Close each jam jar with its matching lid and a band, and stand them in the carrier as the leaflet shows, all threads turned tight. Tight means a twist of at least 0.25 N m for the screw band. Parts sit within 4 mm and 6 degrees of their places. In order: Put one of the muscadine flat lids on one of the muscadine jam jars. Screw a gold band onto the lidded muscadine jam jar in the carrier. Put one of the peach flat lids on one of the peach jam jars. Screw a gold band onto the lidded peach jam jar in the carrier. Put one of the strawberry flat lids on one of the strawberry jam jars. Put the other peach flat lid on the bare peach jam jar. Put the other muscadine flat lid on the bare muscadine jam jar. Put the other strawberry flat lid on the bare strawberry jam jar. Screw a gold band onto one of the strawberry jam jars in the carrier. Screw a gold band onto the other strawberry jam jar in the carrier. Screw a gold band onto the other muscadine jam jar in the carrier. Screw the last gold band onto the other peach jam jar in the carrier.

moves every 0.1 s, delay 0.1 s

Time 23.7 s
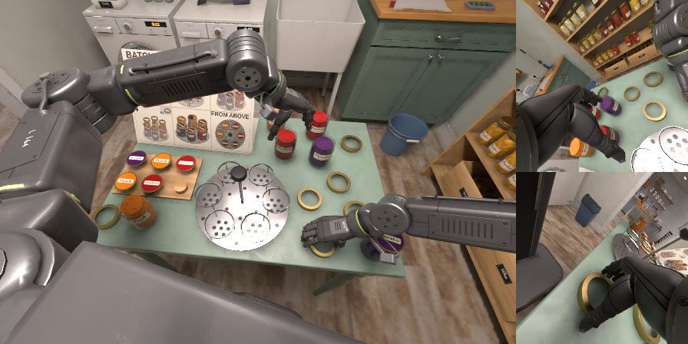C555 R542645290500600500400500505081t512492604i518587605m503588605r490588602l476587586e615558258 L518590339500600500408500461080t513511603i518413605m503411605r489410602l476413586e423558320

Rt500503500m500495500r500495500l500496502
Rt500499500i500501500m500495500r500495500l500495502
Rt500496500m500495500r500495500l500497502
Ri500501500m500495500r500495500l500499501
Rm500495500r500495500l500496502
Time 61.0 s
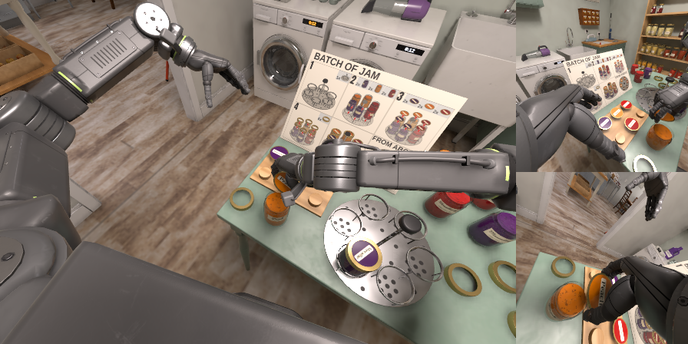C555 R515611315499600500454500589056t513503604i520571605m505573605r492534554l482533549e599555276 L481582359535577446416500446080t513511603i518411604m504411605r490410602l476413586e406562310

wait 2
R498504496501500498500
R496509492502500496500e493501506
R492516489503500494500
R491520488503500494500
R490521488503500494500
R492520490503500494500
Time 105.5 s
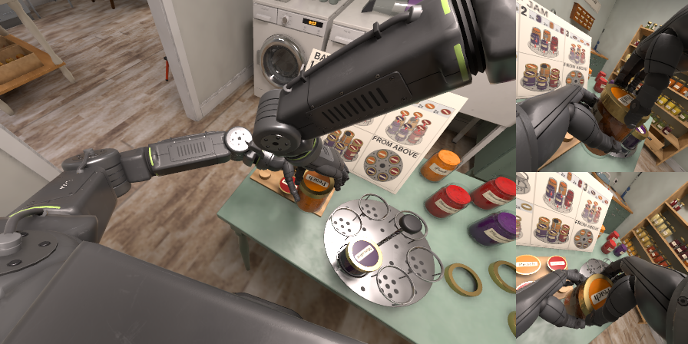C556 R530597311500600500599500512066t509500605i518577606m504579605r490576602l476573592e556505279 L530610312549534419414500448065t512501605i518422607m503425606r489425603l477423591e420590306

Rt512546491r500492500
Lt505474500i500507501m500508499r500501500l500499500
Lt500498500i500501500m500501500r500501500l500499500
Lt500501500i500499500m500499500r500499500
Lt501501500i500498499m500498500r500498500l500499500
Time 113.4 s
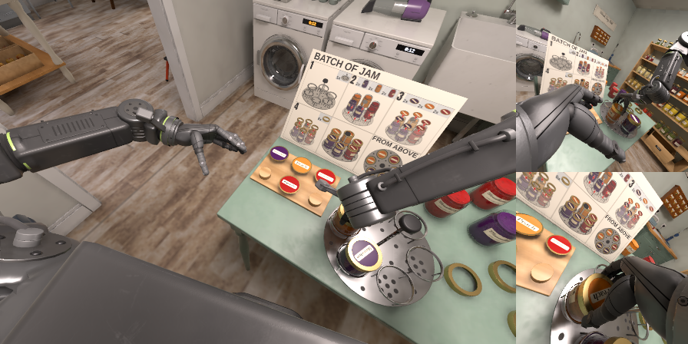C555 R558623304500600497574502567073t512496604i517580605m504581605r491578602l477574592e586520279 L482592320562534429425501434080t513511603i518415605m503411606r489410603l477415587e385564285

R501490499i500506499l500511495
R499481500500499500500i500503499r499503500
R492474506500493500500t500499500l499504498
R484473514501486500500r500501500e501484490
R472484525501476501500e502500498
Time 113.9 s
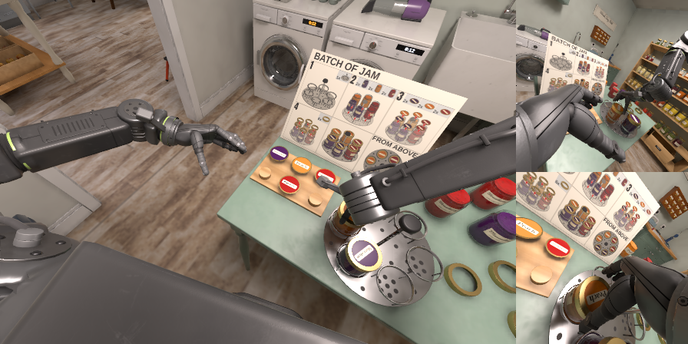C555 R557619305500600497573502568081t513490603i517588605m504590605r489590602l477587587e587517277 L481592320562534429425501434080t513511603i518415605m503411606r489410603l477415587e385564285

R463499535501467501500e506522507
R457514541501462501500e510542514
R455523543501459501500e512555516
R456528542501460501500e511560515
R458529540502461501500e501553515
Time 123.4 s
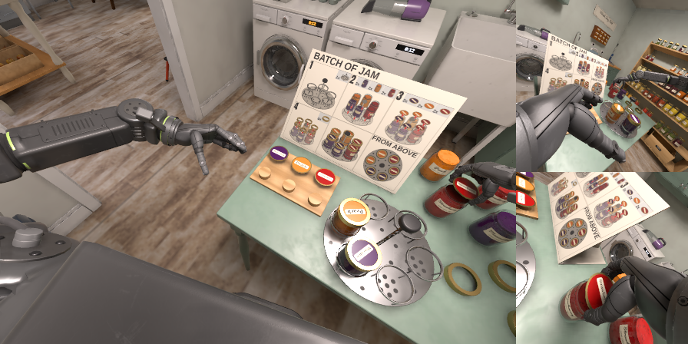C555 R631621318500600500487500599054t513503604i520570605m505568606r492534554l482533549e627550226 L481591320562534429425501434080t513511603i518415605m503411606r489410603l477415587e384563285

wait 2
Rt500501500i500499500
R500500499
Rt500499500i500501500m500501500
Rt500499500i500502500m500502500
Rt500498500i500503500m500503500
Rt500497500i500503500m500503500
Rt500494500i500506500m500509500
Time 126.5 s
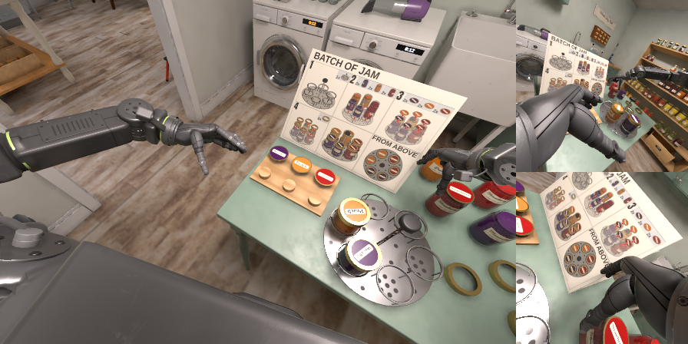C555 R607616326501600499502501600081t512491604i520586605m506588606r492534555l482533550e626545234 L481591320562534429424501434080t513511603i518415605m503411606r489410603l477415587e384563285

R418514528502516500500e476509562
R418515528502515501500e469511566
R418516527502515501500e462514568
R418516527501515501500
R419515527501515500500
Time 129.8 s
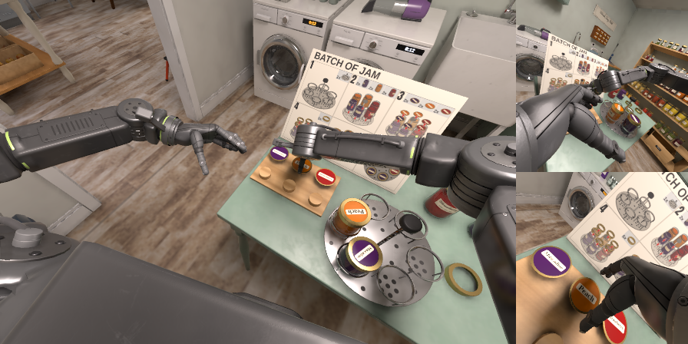C555 R536634352500600500547500589081t512491604i520584606m506588606r492534555l482533550e581562287 L482591320562534429425501434080t513511603i518415605m503411606r489410603l477415587e385563285

R500518500
R500513499500500501500
R500509499
hold
hold
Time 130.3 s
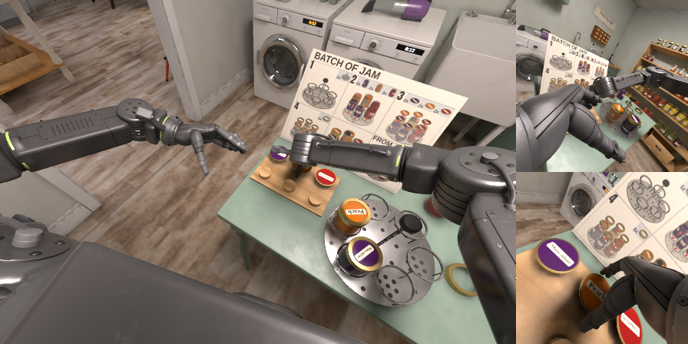C555 R535641353500600499547501589081t512491604i520584606m506588606r492534555l482533550e578567286 L482591319562534429425501434080t513511603i518415605m503411606r489410603l477415587e385563285

hold
hold
Rt500505501i500500499m500498500
Rt500508501i500495500m500493500
Ri500492499m500489499
Rt500505500m500490500
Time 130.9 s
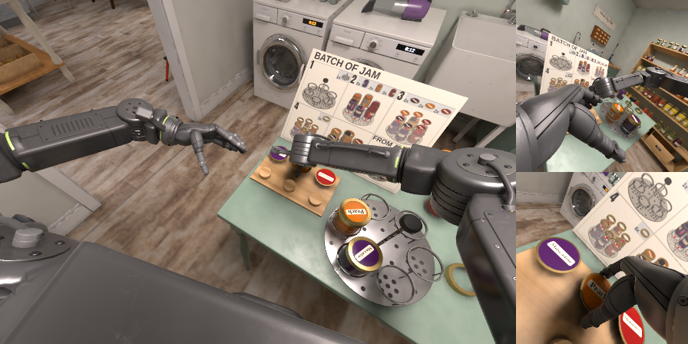C555 R535642353499600500547501589070t512498605i520578607m505582606r492534555l482533550e578568286 L482591320562534429425501434080t513511603i518415605m503411606r489410603l477415587e385563285

Rt500503500m500496500
Rt500504500i500502499m500498500
Rt500502500i500500501m500498500
Rt500504500i500498500m500496499r500500498l501500499
Rt501500500i500499500m500499500r500499500l501500500
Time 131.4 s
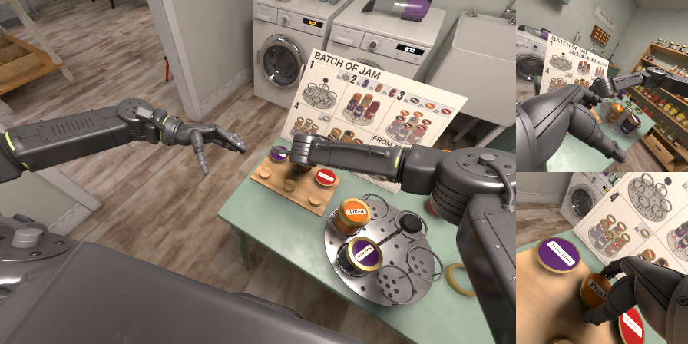C555 R535642353499600500547501589062t512502605i520577606m505576605r492534555l482533550e578568286 L482591320562534429425501434080t513511603i518415605m503411606r489410603l477415587e385563285

Rt500504500i500498500m500499500r500500499l500500499
Ri500499500r500500498l500500498
Rt500505500i500497500m500498500
R501498499r500500498l500500498
R501495499t500502500r500501498
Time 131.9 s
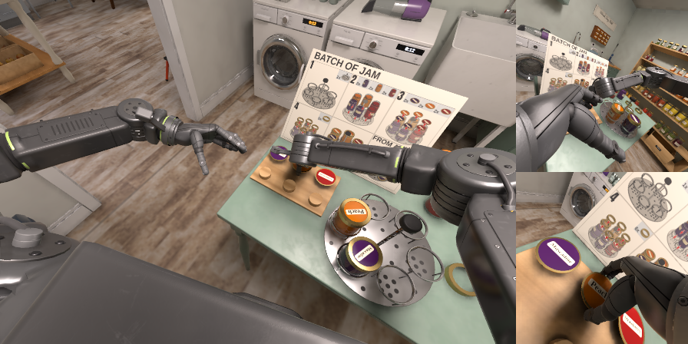C555 R535642353499600500547501589058t512504605i520576605m505574605r492534553l482533548e578568286 L482591320562534429425501434080t513511603i518415605m503411606r489410603l477415587e385563285

R501490498r500501499e500492502
R502479497500501500500t500501500i500498500e504485502
R505467495500503500500r500500501l500500501
R516454488500507500500t501501500e520468497
R529446481500511500500m500501500r500499502e528450493
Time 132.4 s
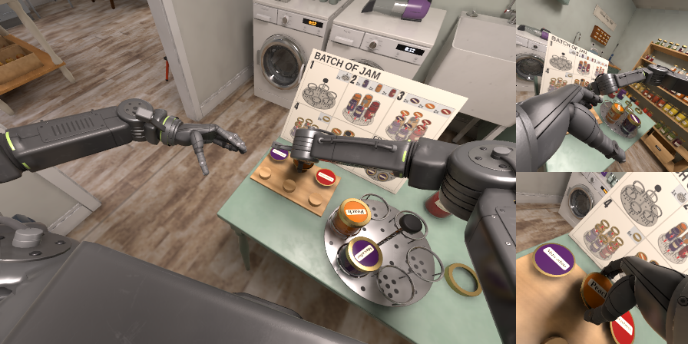C556 R536636352499600500548500588058t512503604i520575605m505573605r492535552l482533547e580564287 L482591319562534429425501434080t513511603i518415605m503411606r489410603l477415587e385563285

R546448470500514500500e533434488 Le501501501
R559455461500516500500t500501500l501500501e536427480
R569465455499516499500i500499500e541438471
R574474452499515500500e548456461
R578479453498513500500e552471453
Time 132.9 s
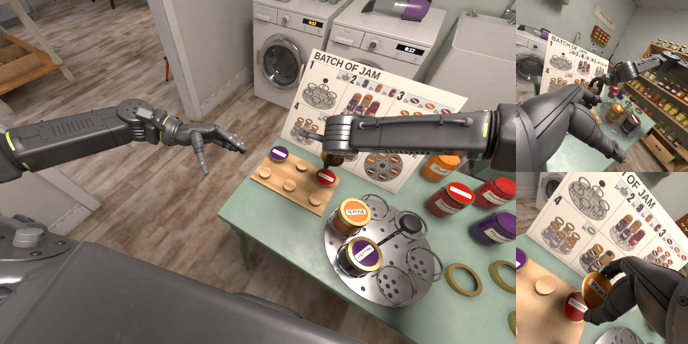C555 R554619341500600501563499578059t513503604i520575605m505574605r492534554l482533549e592542282 L482591319562534429425501434080t513511603i518415605m503411606r489410603l477415587e385563285

R580482456499510500500e553480446
R583483464499507500500r500500501e552489440
R585483472499505500500e547495438
R587483485499502500500e540501441
R587483497499500500500e533509447
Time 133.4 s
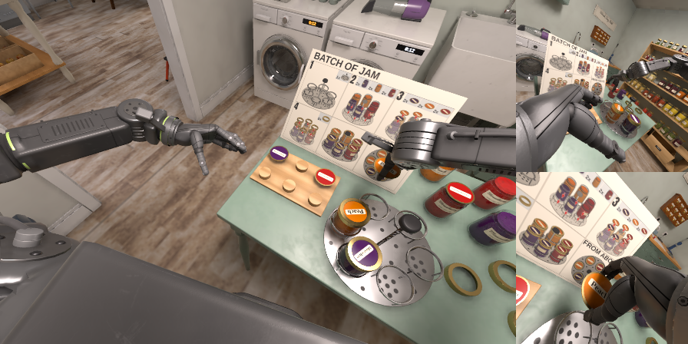C555 R588611327499600500571500570059t513503604i520575605m505574605r492534555l482533549e615534257 L481591320562534429425501434080t513511603i518415605m503411606r489410603l477415587e384563285

R587483510500497499500e523511460
R585484520500494499500
R584484529500491499500
R582485535501488499500
R579488537501486499500
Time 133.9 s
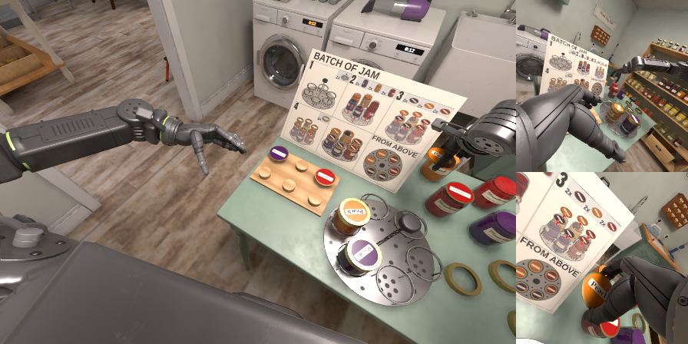C555 R617606333499600499566502575059t513503604i520575605m505574605r492534555l482533549e621537246 L481591320562534429425501434080t513511603i518415605m503411606r489410603l477415587e384563285

R575494537502485499500
R565502533502485499500
R554511528502486499500
R538518519502489498500
R524521512502492498500
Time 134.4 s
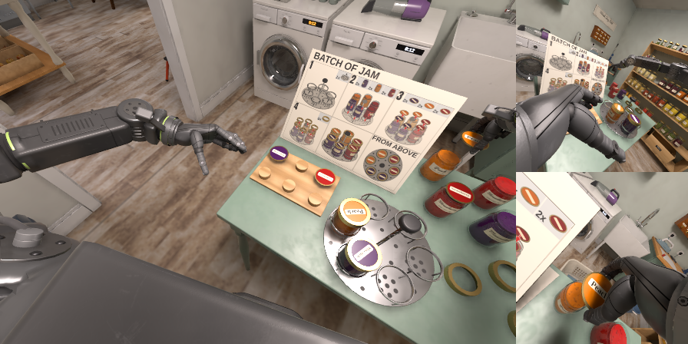C555 R643606346499600499551502586059t513503604i520575605m505574605r492534555l482533549e618543253 L481591320562534429425501434080t513511603i518415605m503411606r489410603l477415587e384563285

R511517506
hold
hold
hold
hold
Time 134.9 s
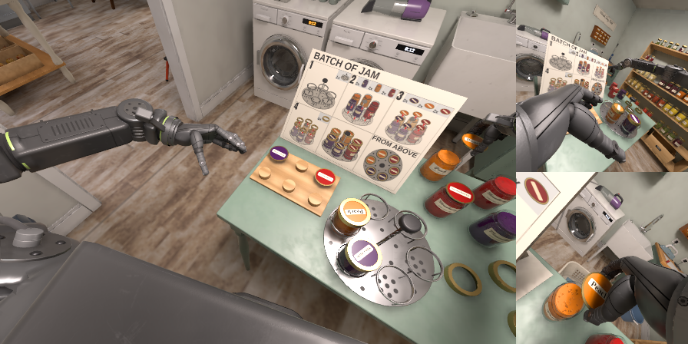C555 R647611349500600500546500589059t513503604i520575605m505574605r492534555l482533549e616549257 L481591320562534429425501434080t513511603i518415605m503411606r489410603l477415587e384563285

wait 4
R498499499
hold
hold
hold
R499499498
hold
hold
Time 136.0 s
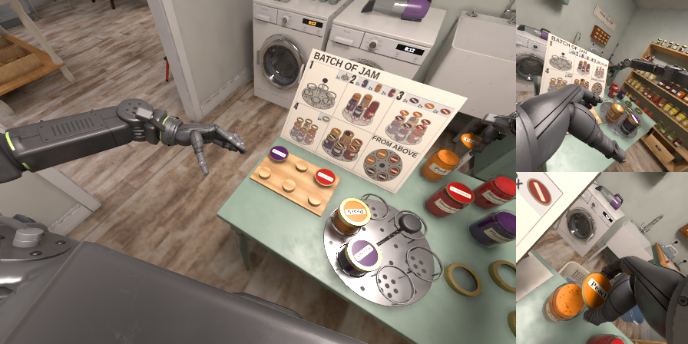C555 R647611349500600500546500589059t513503604i520575605m505574605r492534555l482533549e616549258 L481591320562534429425501434080t513511603i518415605m503411606r489410603l477415587e384563285

R496504498
R493509498500500501500e498501503 Le501502501
R489516498
R487520499
R488521499
R490520499
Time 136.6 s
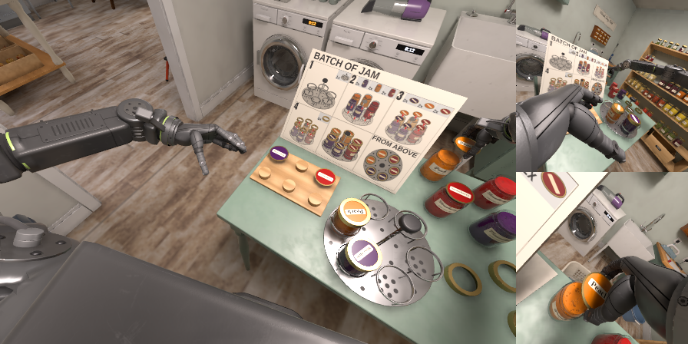C555 R644615349500600500546500589059t513503604i520575605m505574605r492534555l482533549e616549258 L481591320562534429425501434080t513511603i518415605m503411606r489410603l477415587e384563285

R493516499
R495512498
R497507498
hold
hold
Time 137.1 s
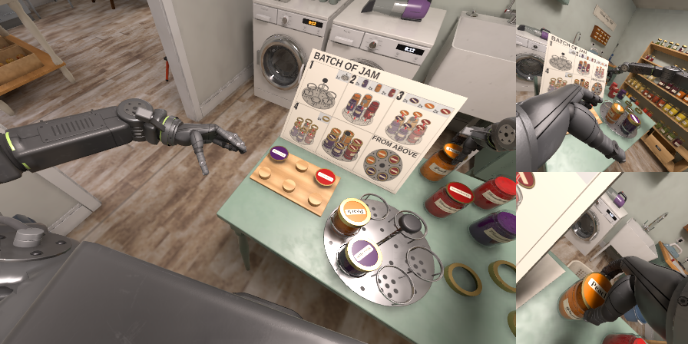C555 R641621349500600500546500589059t513503604i520575605m505574605r492534555l482533549e616551259 L481591320562534429425501434080t513511603i518415605m503411606r489410603l477415587e384563285

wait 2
R500500499t500501500
Rt500499500i500499500
Ri500501500m500501500
Rt500498500i500502500m500502500
Rt500498500i500503500m500503500
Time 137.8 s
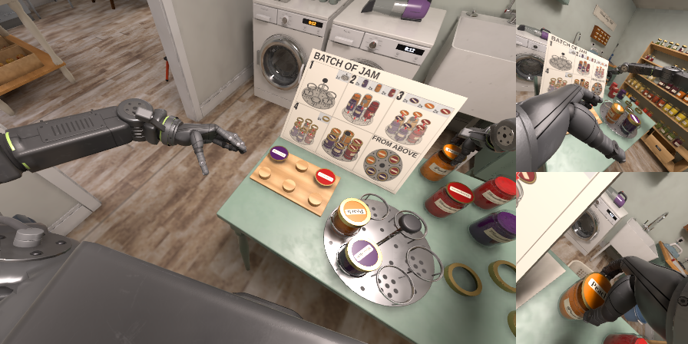C555 R642622349500600500546500589061t513502604i520576605m505574605r492534555l482533549e615552259 L481591320562534429425501434080t513511603i518415605m503411606r489410603l477415587e384563285

Rt500497500i500504500m500504500
Rt500492500i500508500m500509500
Rm500509500l500500501
Ri500505500r500500501
hold
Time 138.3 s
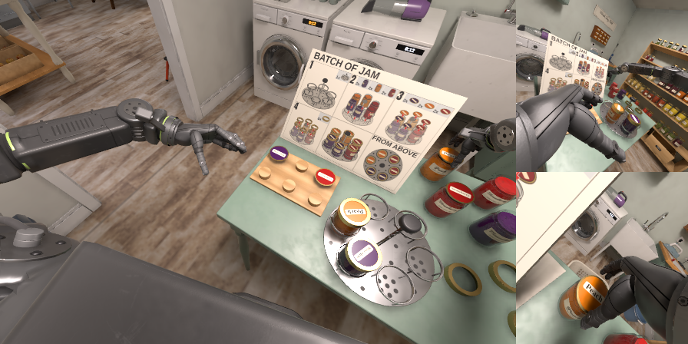C555 R642622349500600500546500589078t512494604i520585605m505584605r492534555l482533549e615552259 L481591320562534429425501434080t513511603i518415605m503411606r489410603l477415587e384563285

hold
R499500498
R499501498
hold
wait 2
R500499499
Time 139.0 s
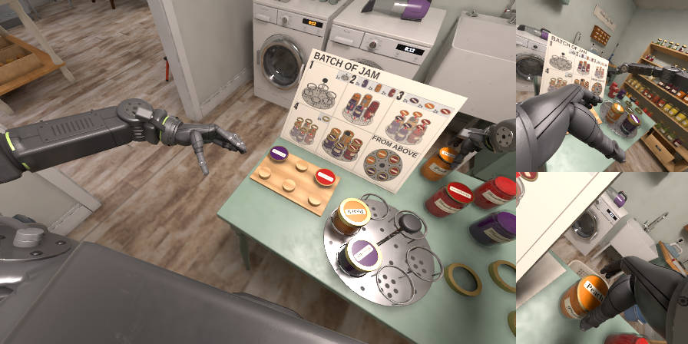C555 R641622349500600500546500589080t512493604i520586605m505585605r492534556l482533550e615552259 L481591320562534429425501434080t513511603i518415605m503411606r489410603l477415587e384563285

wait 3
R499489499t500498500i500502500m500502500
R499477499
R499459499
R499444498e505474492
R499430498500499500500e504468491
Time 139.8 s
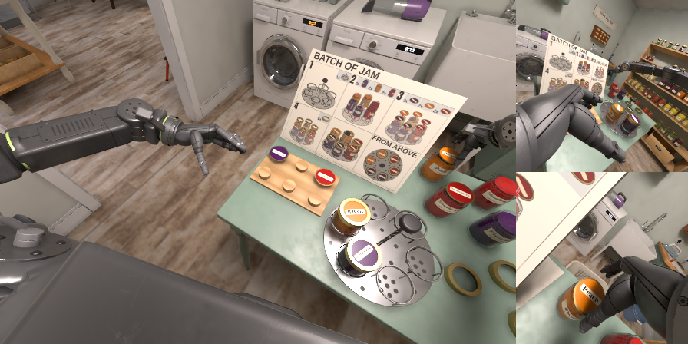C555 R641617349500600500547500589081t512491604i520587605m506587605r492534556l482533550e616549258 L481591320562534429425501434080t513511603i518415605m503411606r489410603l477415587e384563285

R499421498e502466490
R497415498500498500500e500465493
R491414498e498466494
R477421496499497500500e496464492
R461433494500497500500
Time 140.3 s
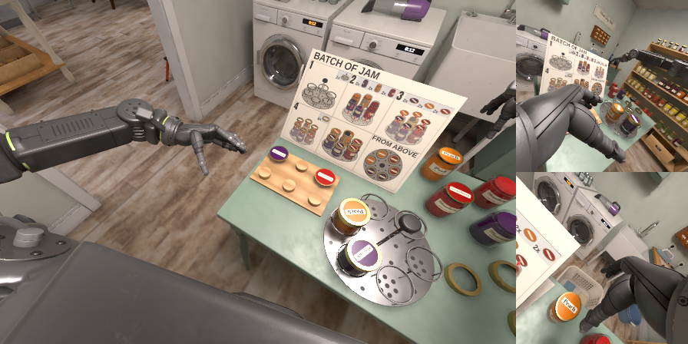C555 R640586349500600501545500589081t512491604i520587605m506587605r492534556l482533550e617534253 L481591320562534429424501434080t513511603i518415605m503411606r489410603l477415587e384564285

R442458492499496500500
R430485491500496500500
R423510490499496500500
R421527490500496500500e498496502
R421536491500495501500e495498509
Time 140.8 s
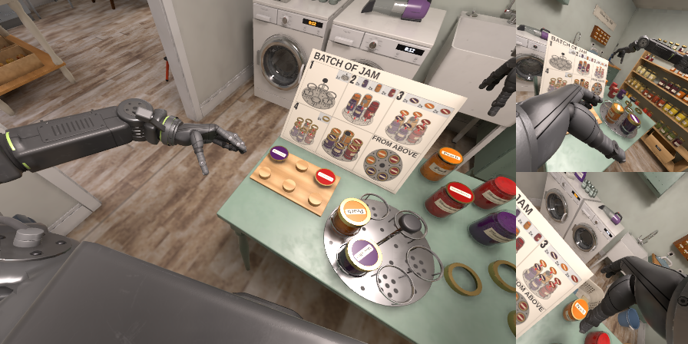C555 R621574347501600500541499591081t512491604i520587605m506587605r492534556l482533550e617527249 L481591320562534429424501434080t513511603i518415605m503411606r489410603l477415587e384564285

R421541492500495501500
R421543494499495501500
R422543496499495501500
R422543501
R423543505500495501500e473511543
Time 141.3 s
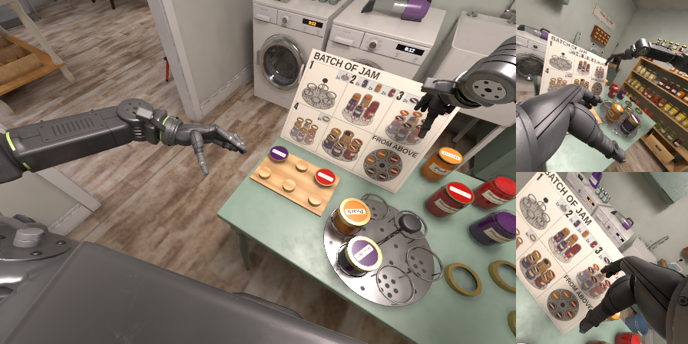C555 R592588344501600500536500593081t512491604i520587605m506587605r492534556l482533550e614528255 L481591320562534429424501434080t513511603i518415605m503411606r489410603l477415587e384564285

R424543509e467514547
R425542513500495501500e461516549
R426542517500495501500e455521550
R426541521501495501500e450526549
R427541523501496500500e446531546
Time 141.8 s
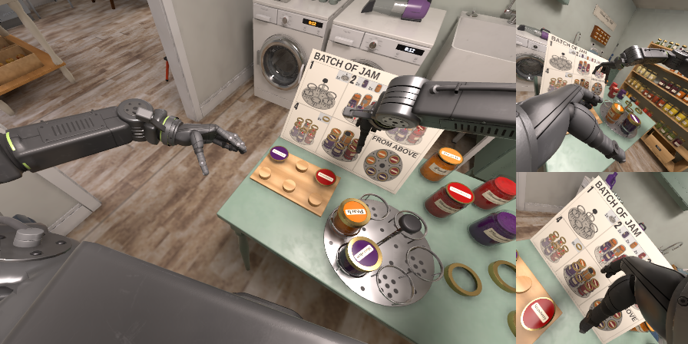C555 R563605348500600499531501595081t512491604i520587605m506587605r492534556l482533550e602533272 L481592320562534429424501434080t513511603i518415605m503411606r489410603l477415587e384564285

R428541524501496500500e442534542
R430540524501496500500e444543535
R433538523501496501500e444545529 Le501502501
R440534521501496501500
R449529518
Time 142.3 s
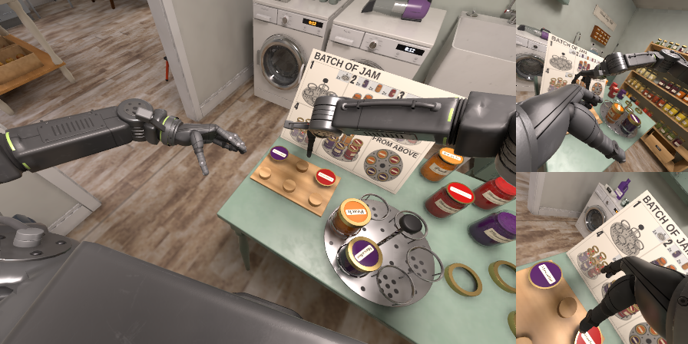C556 R536620357501600499526501597081t512491604i520587605m506587605r492534556l482533550e582546287 L482591319562534429424501434080t513511603i518415605m503411606r489410603l477415587e385563284

R460523514501497500500
R471516511
R482510506
hold
hold
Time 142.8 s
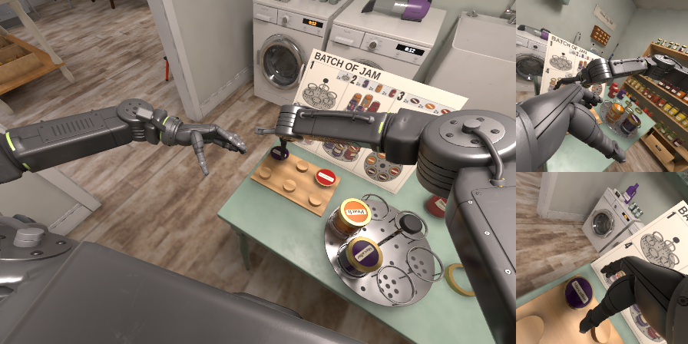C556 R520629363500600499522501597081t512491604i520587605m506587605r492534556l482533550e567556292 L482592319562534429425501434080t513511603i518415605m503411606r489410603l477415587e385564284

hold
hold
R501499499
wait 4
R503499499
hold
hold
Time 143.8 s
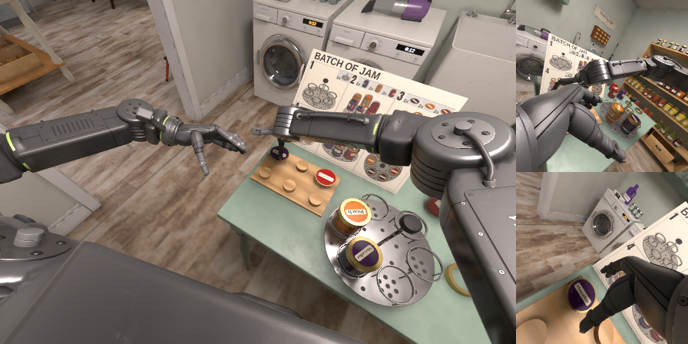C555 R519630364500600500522500598081t512491604i520587605m506587605r492534556l482533550e566557292 L482592319562534429425501434080t513511603i518415605m503411606r489410603l477415587e385564284

hold
hold
R499505499m500501500e498513499
R497511501e495522498
R496519502e493531496
R496524502e489533496
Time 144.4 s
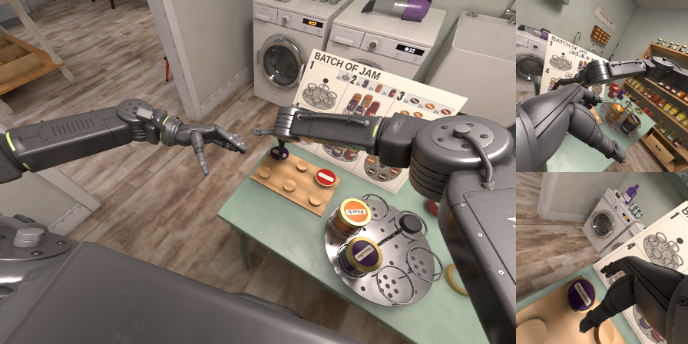C555 R519631364500600500522500598081t513491604i520587605m506588605r492534556l482533550e566559292 L482592319562534429425501434080t513511603i518415605m503411606r489410603l477415587e385564285

R497525501e491532494
R498524500e492529493
R499519499e493525494
R500515499e495519494
Re496513496
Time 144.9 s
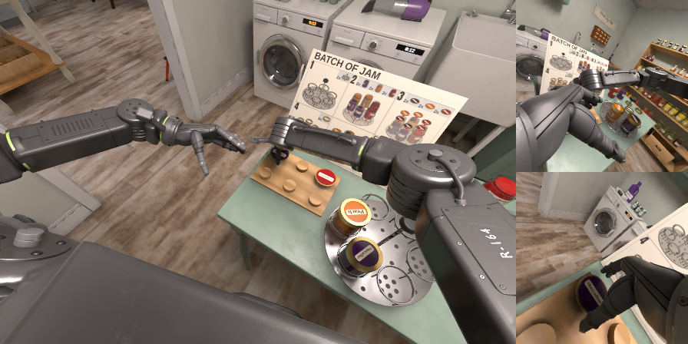C556 R518640365500600499522501598081t513491604i520587605m506588605r492534556l482533550e563570290 L482591319562534429425501434080t513511603i518415605m503411606r489410603l477415587e385564284

hold
hold
hold
hold
Rt500508501i499494501m500494500
Ri499488501m500489500
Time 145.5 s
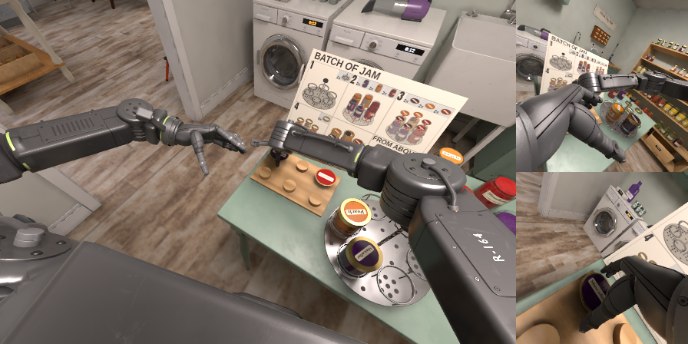C555 R518642365500600500522500598081t513491604i520587605m506588605r492534556l482533550e562573289 L482591319562534429425501434080t513511603i518415605m503411606r489410603l477415587e385564284

Ri500489500m500488500
Rt500504500i500498499m500495500
Rt500503500i500499499m500497500
Rt500504500
Ri500497500m500497500r500500499
